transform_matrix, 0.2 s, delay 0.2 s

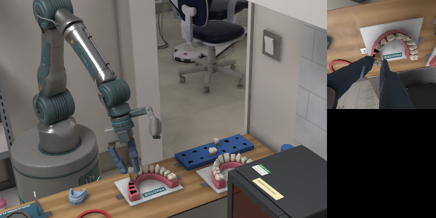R 499 -224 81, 30 -18 -94, 87 47 19, 20. Camera 1175 -1347 958, -40 80 -46, 90 43 -4
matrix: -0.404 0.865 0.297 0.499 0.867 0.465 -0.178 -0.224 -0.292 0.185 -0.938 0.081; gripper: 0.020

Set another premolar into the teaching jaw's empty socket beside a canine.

matrix: -0.402 0.867 0.294 0.497 0.867 0.464 -0.182 -0.226 -0.294 0.182 -0.938 0.068; gripper: 0.000
